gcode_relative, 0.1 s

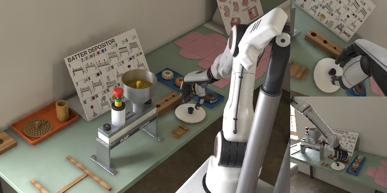R 437 -361 74, 0 -1 -100, 99 -16 0, 42, tips 21 35 177, 30 98 178, 6 98 178, -18 99 173, -39 101 155. Base. Camera -334 1040 1276, 48 -65 -60, -79 -61 3

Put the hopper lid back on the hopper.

G91 G1 X-0.3 Y0.4 Z-2.8
